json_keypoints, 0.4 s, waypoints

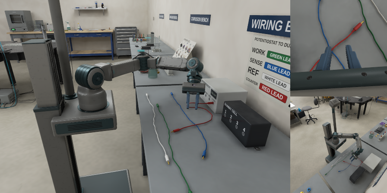R 545 -171 944, -26 -57 -78, -91 42 0, 30. Base. Camera 140 -969 1375, 19 90 -40, 98 -21 -1
{"arm": {"points": [576.7, -102.2, 1037.3, 567.7, -181.1, 943.9, 522.4, -160.0, 943.8]}, "base": [0.0, 0.0, 0.000]}

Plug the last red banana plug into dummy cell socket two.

{"arm": {"points": [573.6, -142.0, 1029.5, 530.8, -209.1, 936.3, 499.6, -170.1, 935.9]}, "base": [0.1, 0.0, 0.000]}
